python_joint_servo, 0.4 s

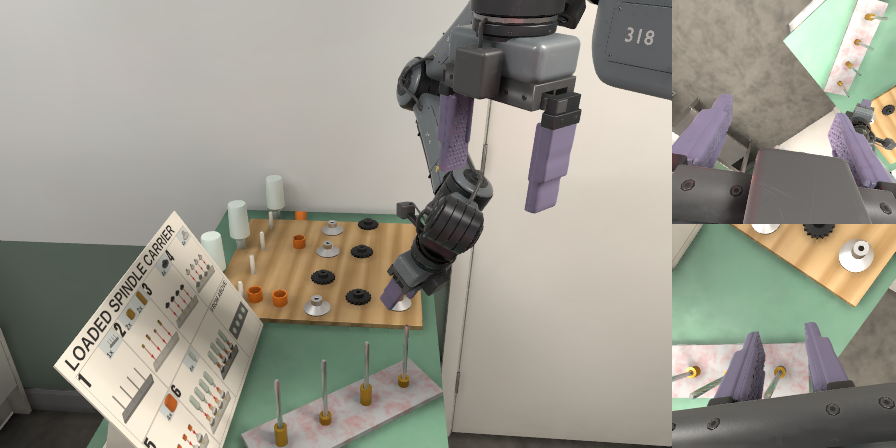R joints -2 49 -62 119 29 -101 -60, 243 -304 169, 5 -49 -87, -99 -11 0, 40. L joints 148 -1 -132 113 -30 39 -157, 392 -3 538, 0 0 -100, 0 -100 0, 94. Torso joints 741. Base. Camera 757 310 738, -47 -74 -47, -84 54 -1
right.servo_j([-0.027, 0.859, -1.074, 2.081, 0.498, -1.765, -1.043])
right.gripper.move(0.040)
left.servo_j([2.577, -0.018, -2.309, 1.978, -0.518, 0.680, -2.732])
left.gripper.move(0.094)
torso.move(0.741)
base.move(0.000, 0.000, 0.000)

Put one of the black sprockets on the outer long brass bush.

right.servo_j([-0.386, 0.784, -0.636, 1.958, 0.702, -1.573, -1.355])
right.gripper.move(0.043)
left.servo_j([2.577, -0.019, -2.309, 1.978, -0.519, 0.681, -2.732])
